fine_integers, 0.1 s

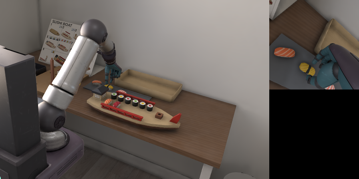R 642 106 56, -21 0 -98, 98 2 -21, 18, tips 15 23 125, 15 70 125, 7 44 74, -10 41 66, -22 39 59. Base. Camera -534 -589 721, 81 37 -46, 46 -88 10
64190,10628,5599,-20917,-21291,2203,1836,1468,2341,12455,1525,7002,12548,668,4352,7409,-964,4068,6598,-2170,3932,5910,0,0,0

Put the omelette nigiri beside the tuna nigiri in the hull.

64182,10637,4121,-20922,-21288,2200,2134,1568,2141,12455,1525,7202,12548,665,4364,7423,-965,4071,6612,-2135,3915,5858,-15,11,0
